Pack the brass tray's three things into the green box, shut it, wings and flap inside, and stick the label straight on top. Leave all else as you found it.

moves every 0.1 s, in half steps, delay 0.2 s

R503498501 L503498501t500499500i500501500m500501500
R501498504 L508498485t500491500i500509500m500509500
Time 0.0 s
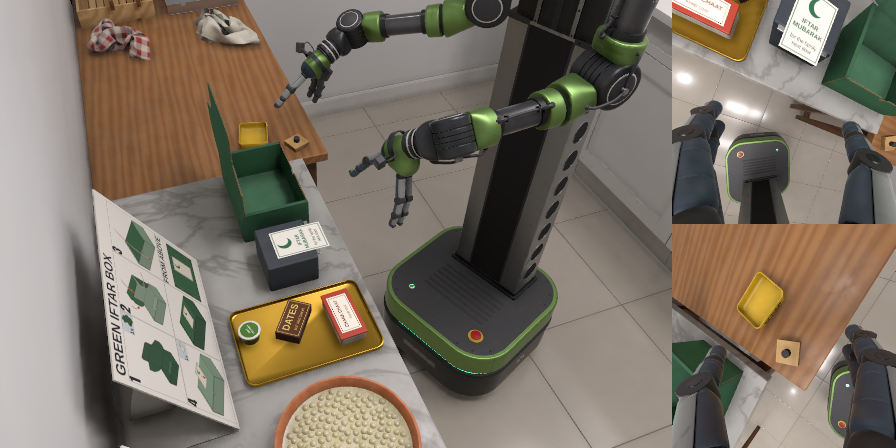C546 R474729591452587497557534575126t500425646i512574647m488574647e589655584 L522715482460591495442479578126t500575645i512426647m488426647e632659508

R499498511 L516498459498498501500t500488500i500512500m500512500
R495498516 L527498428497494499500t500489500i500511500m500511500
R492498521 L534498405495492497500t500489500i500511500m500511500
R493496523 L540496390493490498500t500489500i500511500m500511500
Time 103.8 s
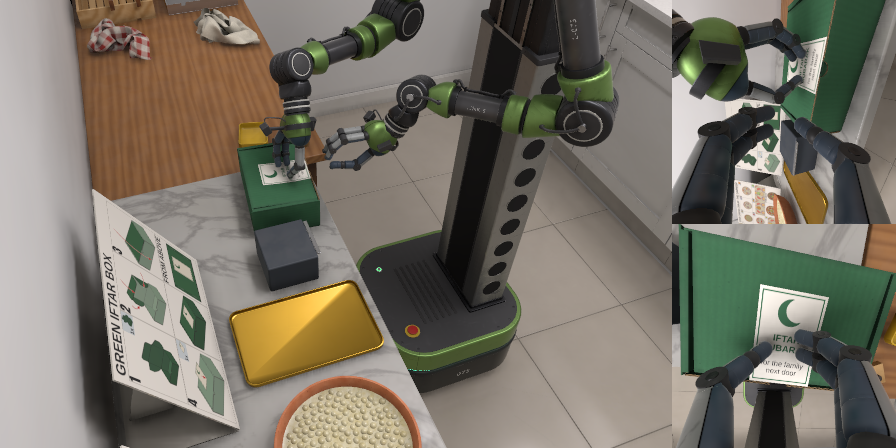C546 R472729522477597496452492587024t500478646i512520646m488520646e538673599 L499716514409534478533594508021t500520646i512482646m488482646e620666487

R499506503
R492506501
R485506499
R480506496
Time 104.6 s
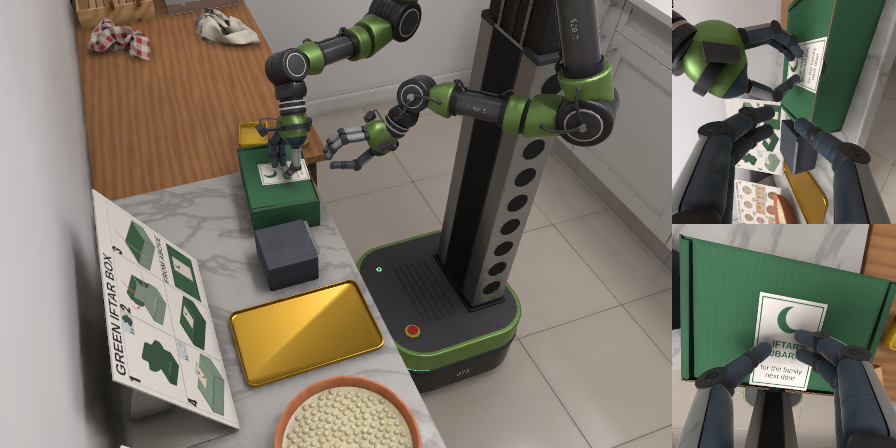C546 R469729521477597496451492587025t500478646i512520646m488520646e536673597 L499716514409534478533594508021t500520646i512482646m488482646e620666487

Rt500499501
hold
hold
R501496504
R508488506
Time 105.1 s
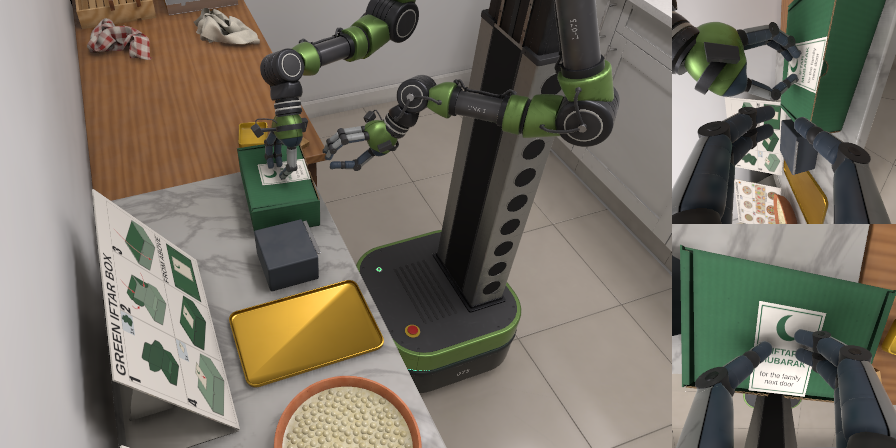C546 R467729520478597496451492587024t500478646i512520646m488520646e534672596 L499716514409534478533594508021t500520646i512482646m488482646e620666487

R526486510
R546490512t500501499
R559498514501498502500
R559504514
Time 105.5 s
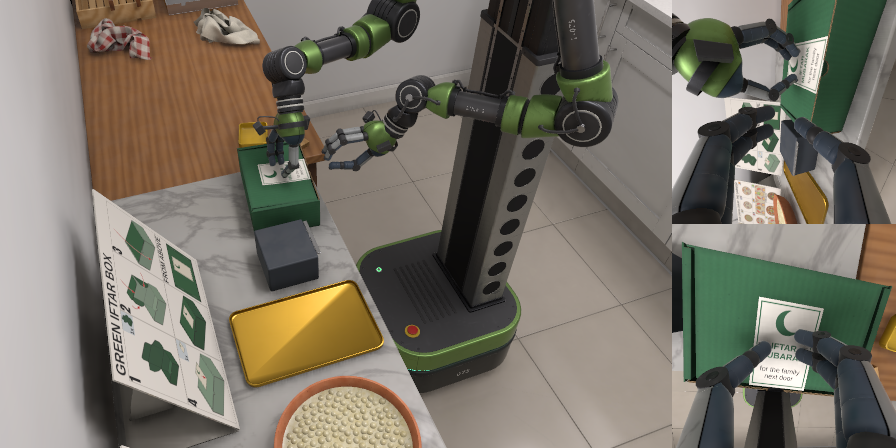C546 R469727521477597497451491587026t500477646i512520646m488520646e536673597 L498716514409535478534594508021t500520646i512482646m488482646e620666487

R542512512t500501500
R519518507
R496514499499500498500
R482508495501500496500
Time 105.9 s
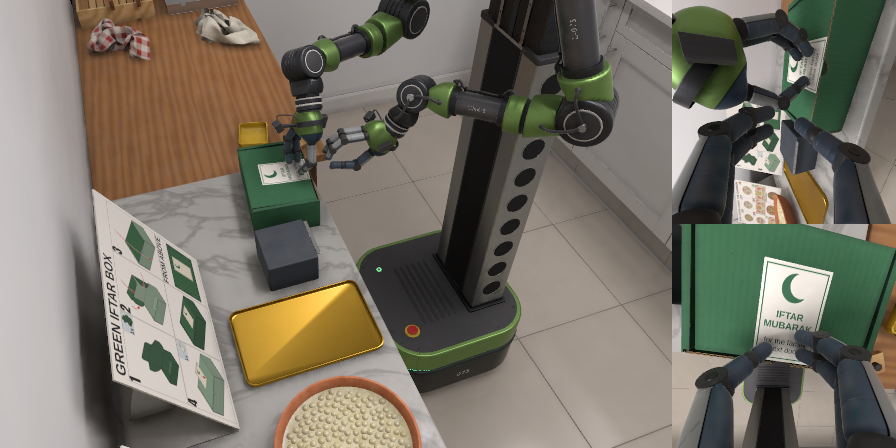C546 R478728524476597497451491587024t500479646i512520646m488520646e542674603 L499716514409534478533594508021t500520646i512482646m488482646e620666487

R471504495
R469504495501500497500
R479504499
Rt500498500
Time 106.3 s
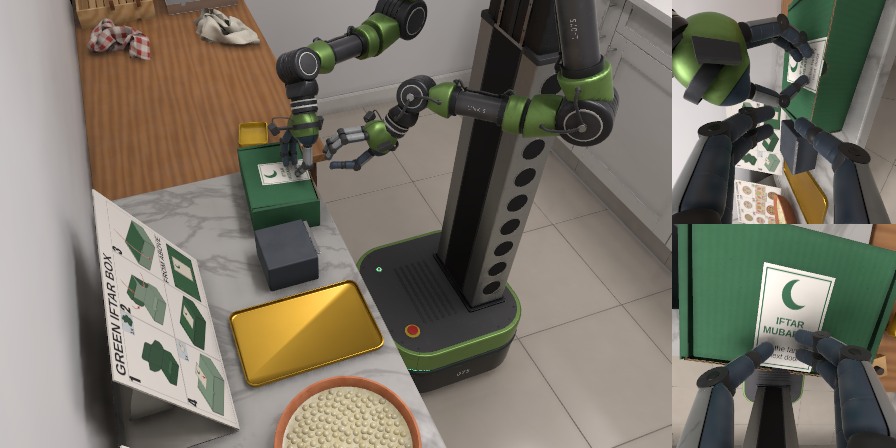C546 R475729523478598497450492586022t500480645i512520646m488520646e540673601 L499716514409534478533594508021t500520646i512482646m488482646e620666487

R496504501t500497501
hold
hold
R499480503t500487501i500509500m500509500 L508494498t500508500i500491501m500491501
R500454506t500476500i500518500m500518500 L515488495t500517500i500483501m500483501
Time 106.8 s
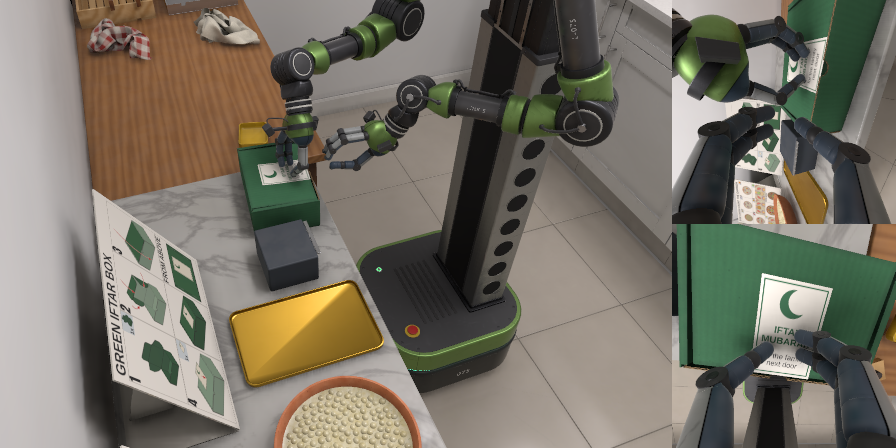C546 R474729522479598497450492586023t500480645i512520646m488520646e538673599 L499716514409534478533594508021t500520646i512482646m488482646e620666487

R504428520t500475499i500522500m500522500 L525482492t500522500i500477500m500477500
R510416537t500486499i500516500 L531478492
R514416556t500496500 L531478492
R513422567i500503500m500503500 L531478492
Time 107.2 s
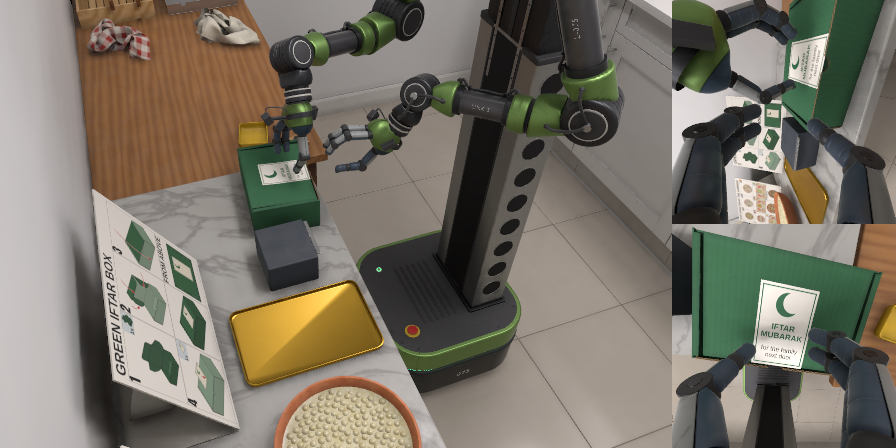C546 R473721524479598497450492586064t500457645i512538647m488538647e539673600 L501714513409535478534594508057t500538646i512464647m488464647e622665486

R513436565 L523482495
R510450551 L520486496t500501500
R506472532
R502488514 L506496498
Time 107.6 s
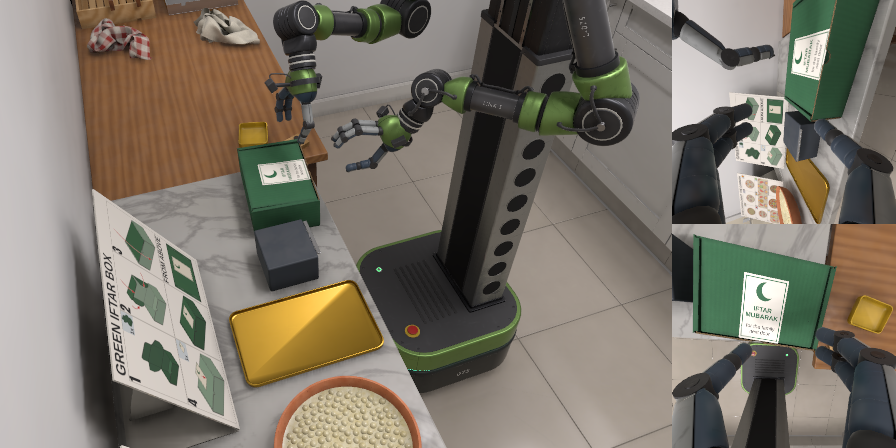C546 R476708535478598496450492586070t500455645i512543647m488543647e543674604 L507711511409534478533594508069t500543646i512458646m488457646e627662483

hold
hold
hold
hold
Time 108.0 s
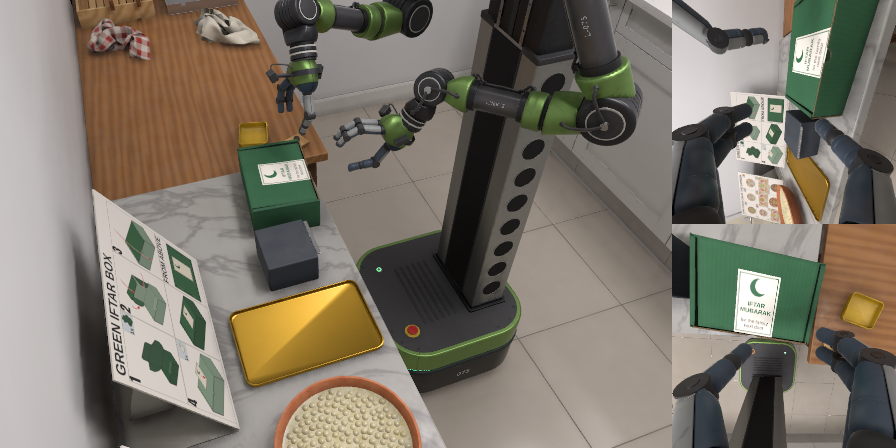C546 R476705538479598497450492587070t500456645i512543647m488543647e544674606 L507710511409534478533594508069t500544646i512457646m488457646e628661482

hold
hold
R501498502
hold
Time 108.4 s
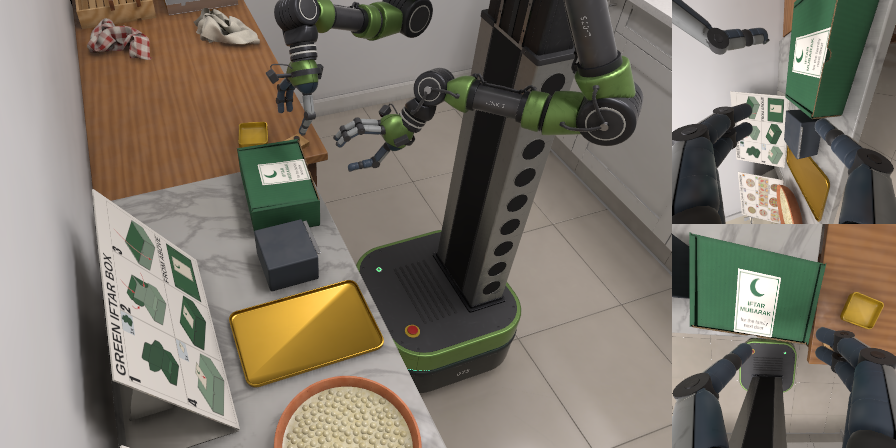C546 R476705538479598497451492586070t500456645i512543647m488543647e544674606 L507710511409534478533594508069t500544646i512457646m488457646e628661482

hold
hold
hold
hold
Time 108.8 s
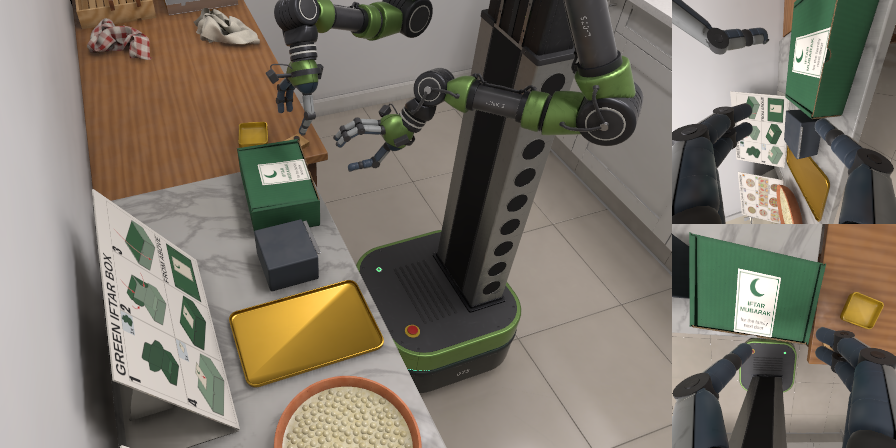C546 R476705538479598497450492586070t500456645i512543647m488543647e544674606 L507710511409534478533594508069t500544646i512457646m488457646e628661482

done
